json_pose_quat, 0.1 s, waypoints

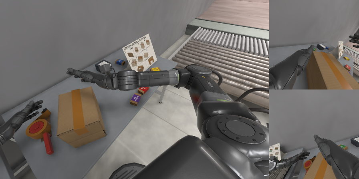R 438 7 357, 6 89 -45, 98 3 21, 23, tips 56 104 75, 25 135 106, 4 148 107, -16 136 106, -36 113 96. L 493 178 221, 0 -85 -52, -99 6 -9, 23, tips 57 -104 74, 25 -135 106, 4 -148 107, -16 -136 106, -36 -114 95. Base. Head -32 46. Camera 66 -42 671, 58 -37 -73, -53 -85 1
{"right": {"position": [0.438, 0.007, 0.357], "rotation": [0.311, -0.551, -0.648, -0.423], "gripper": 0.023, "thumb": [0.056, 0.104, 0.075], "index": [0.025, 0.135, 0.106], "middle": [0.004, 0.148, 0.107], "ring": [-0.016, 0.136, 0.106], "little": [-0.036, 0.113, 0.096]}, "left": {"position": [0.493, 0.178, 0.221], "rotation": [0.325, 0.583, -0.649, 0.363], "gripper": 0.023, "thumb": [0.057, -0.104, 0.074], "index": [0.025, -0.135, 0.106], "middle": [0.004, -0.148, 0.107], "ring": [-0.016, -0.136, 0.106], "little": [-0.036, -0.114, 0.095]}, "base": [0.000, 0.000, 0.000], "head": [-0.560, 0.803]}

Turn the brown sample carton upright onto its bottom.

{"right": {"position": [0.435, -0.004, 0.329], "rotation": [0.349, -0.628, -0.506, -0.478], "gripper": 0.022, "index": [0.025, 0.136, 0.106], "middle": [0.004, 0.148, 0.108], "ring": [-0.017, 0.136, 0.106], "little": [-0.036, 0.115, 0.093]}, "left": {"position": [0.474, 0.157, 0.225], "rotation": [0.379, 0.630, -0.533, 0.420], "index": [0.025, -0.136, 0.106], "little": [-0.036, -0.115, 0.095]}, "head": [-0.558, 0.803]}
